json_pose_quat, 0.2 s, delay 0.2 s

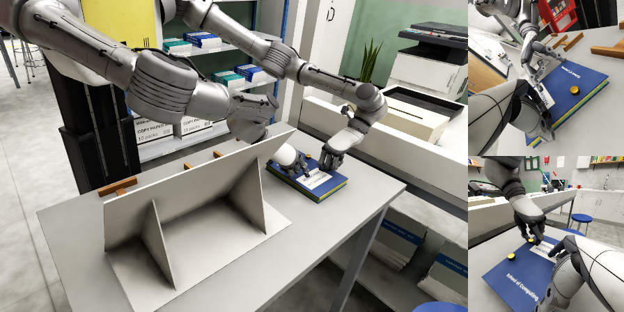R 566 208 37, -1 53 -85, 100 -2 -2, 76, tips 8 -13 132, 16 111 134, 7 47 81, -11 43 72. L 668 285 26, 0 -3 -100, 38 93 -3, 3, tips 18 -37 122, 18 -66 123, 7 -47 73, -11 -44 65. Base. Camera 832 -529 565, -46 70 -55, 82 57 4
{"right": {"position": [0.566, 0.208, 0.037], "rotation": [0.201, -0.689, -0.670, -0.189], "gripper": 0.076, "thumb": [0.008, -0.013, 0.132], "index": [0.016, 0.111, 0.134], "middle": [0.007, 0.047, 0.081], "ring": [-0.011, 0.043, 0.072]}, "left": {"position": [0.668, 0.285, 0.026], "rotation": [0.004, 0.191, 0.981, -0.016], "gripper": 0.003, "thumb": [0.018, -0.037, 0.122], "index": [0.018, -0.066, 0.123], "middle": [0.007, -0.047, 0.073], "ring": [-0.011, -0.044, 0.065]}, "base": [0.000, 0.000, 0.000]}

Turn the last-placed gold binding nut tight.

{"right": {"position": [0.564, 0.207, 0.024], "rotation": [0.202, -0.690, -0.670, -0.185], "gripper": 0.061, "thumb": [0.009, -0.006, 0.134], "index": [0.012, 0.097, 0.136], "middle": [0.006, 0.047, 0.081], "ring": [-0.010, 0.043, 0.071]}, "left": {"position": [0.670, 0.284, 0.026], "rotation": [-0.004, 0.367, 0.930, -0.018], "gripper": 0.004, "thumb": [0.018, -0.035, 0.122], "index": [0.018, -0.066, 0.122], "middle": [0.007, -0.047, 0.074], "ring": [-0.011, -0.044, 0.066]}}
